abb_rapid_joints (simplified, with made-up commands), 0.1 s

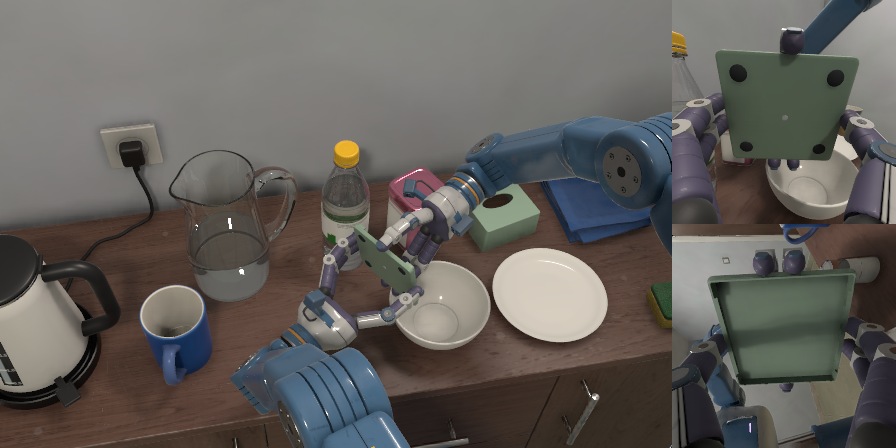R joints 109 12 65 67 -89 41, 619 -100 185, -8 97 -23, 2 -23 -97, 111, tips 0 -64 146, 12 64 147, -12 64 147. L joints 97 -10 64 109 -94 -59, 621 -85 182, 8 -97 22, -100 -8 0, 107, tips 0 63 146, 12 -61 147, -12 -61 147. Torso joints 783. Camera 150 376 1074, 50 -40 -77, -62 -78 0
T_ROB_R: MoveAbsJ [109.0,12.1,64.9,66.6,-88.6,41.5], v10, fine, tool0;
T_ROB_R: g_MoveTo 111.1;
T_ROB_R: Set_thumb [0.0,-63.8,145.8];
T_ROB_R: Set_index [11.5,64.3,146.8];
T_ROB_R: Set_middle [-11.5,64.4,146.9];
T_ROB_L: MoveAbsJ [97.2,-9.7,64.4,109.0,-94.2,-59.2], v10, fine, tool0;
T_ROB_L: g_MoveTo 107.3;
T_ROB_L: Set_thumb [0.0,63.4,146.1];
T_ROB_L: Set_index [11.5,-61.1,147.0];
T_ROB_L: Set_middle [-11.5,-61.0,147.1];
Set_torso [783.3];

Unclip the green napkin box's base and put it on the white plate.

T_ROB_R: MoveAbsJ [109.0,12.2,64.8,66.6,-88.6,41.6], v10, fine, tool0;
T_ROB_R: g_MoveTo 93.4;
T_ROB_R: Set_thumb [0.0,-45.9,148.0];
T_ROB_R: Set_index [11.5,48.4,148.9];
T_ROB_R: Set_middle [-11.5,48.3,149.0];
T_ROB_L: g_MoveTo 92.5;
T_ROB_L: Set_thumb [0.0,42.4,148.1];
T_ROB_L: Set_index [11.5,-45.0,149.0];
T_ROB_L: Set_middle [-11.5,-45.0,149.1];
